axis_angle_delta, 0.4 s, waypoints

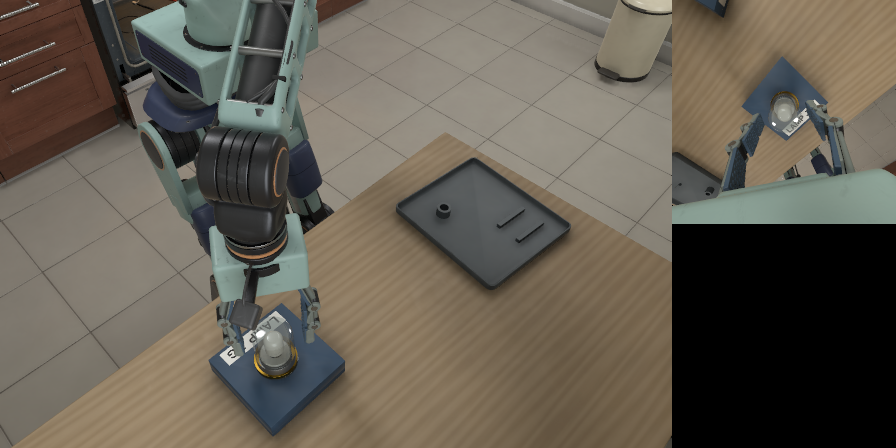R 521 -322 102, 1 -1 -100, -55 -84 0, 75. Base. Camera 842 -527 729, -47 46 -75, 71 71 -1

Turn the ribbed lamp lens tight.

position: -1.8 1.1 7.1; rotation: -0.41 -0.41 0.81 24.2
base: 0.0 0.0 0.0
